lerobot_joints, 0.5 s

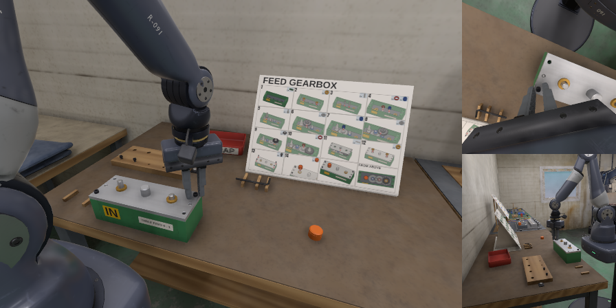R joints 18 23 118 0 39 -56, 348 -92 80, 0 0 -100, -61 79 0, 17. Torso joints 542. Base. Camera -19 -273 394, 85 24 -48, 28 -96 2
{"j1.pos": 17.9, "j2.pos": 22.8, "j3.pos": 118.2, "j4.pos": 0.4, "j5.pos": 38.8, "j6.pos": -56.0, "grip.pos": 15, "t1.pos": 541.6, "forward.pos": 0.0, "left.pos": 0.0, "turn_left.pos": 0.0}

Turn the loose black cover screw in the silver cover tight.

{"j1.pos": 17.7, "j2.pos": 22.9, "j3.pos": 118.1, "j4.pos": -0.1, "j5.pos": 38.8, "j6.pos": -117.9, "grip.pos": 15, "t1.pos": 541.6, "forward.pos": -0.1, "left.pos": 0.0, "turn_left.pos": 0.0}
